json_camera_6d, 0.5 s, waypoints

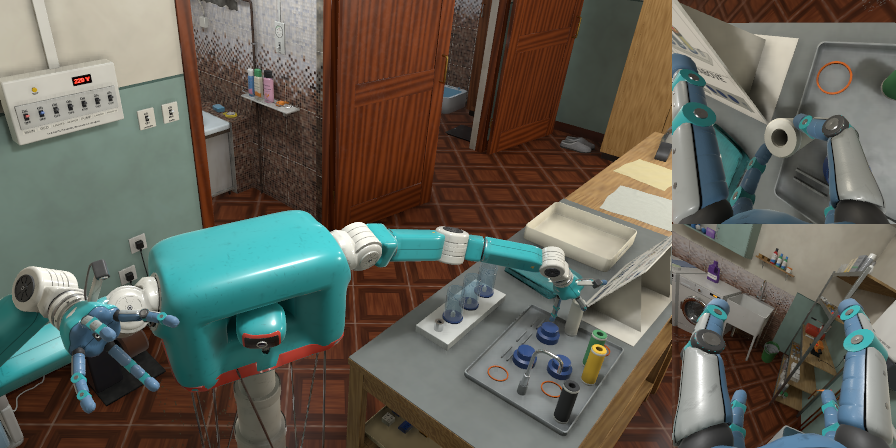R -276 185 742, 79 39 -47, -60 65 -46, 126, tips 0 -73 123, 72 0 123, 0 72 123, -72 0 123. L 731 237 1657, 59 61 54, 23 51 -83, 34, tips 0 22 124, 94 0 110, 0 -26 124, -92 0 112. Base. Camera 1996, 2 -85 -52
{"right": {"position": [-0.276, 0.185, 0.742], "rotation": [-0.129, -0.649, -0.750, -0.599, 0.654, -0.462], "gripper": 0.126, "thumb": [0.000, -0.073, 0.123], "index": [0.072, 0.000, 0.123], "middle": [0.000, 0.072, 0.123], "ring": [-0.072, 0.000, 0.123]}, "left": {"position": [0.731, 0.237, 1.657], "rotation": [0.776, -0.610, -0.161, 0.230, 0.512, -0.828], "gripper": 0.034, "thumb": [0.000, 0.022, 0.124], "index": [0.094, 0.000, 0.110], "middle": [0.000, -0.026, 0.124], "ring": [-0.092, 0.000, 0.112]}, "base": [0.000, 0.000, 0.000]}

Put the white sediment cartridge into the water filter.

{"right": {"position": [-0.276, 0.185, 0.742], "rotation": [-0.129, -0.649, -0.750, -0.598, 0.654, -0.463], "gripper": 0.126, "thumb": [0.000, -0.073, 0.123], "index": [0.072, 0.000, 0.123], "middle": [0.000, 0.072, 0.123], "ring": [-0.072, 0.000, 0.123]}, "left": {"position": [0.729, 0.228, 1.654], "rotation": [0.771, -0.616, -0.163, 0.231, 0.509, -0.829], "gripper": 0.016, "thumb": [0.000, 0.005, 0.114], "index": [0.088, 0.000, 0.116], "middle": [0.000, 0.000, 0.110], "ring": [-0.088, 0.000, 0.115]}, "base": [0.000, 0.000, -0.001]}
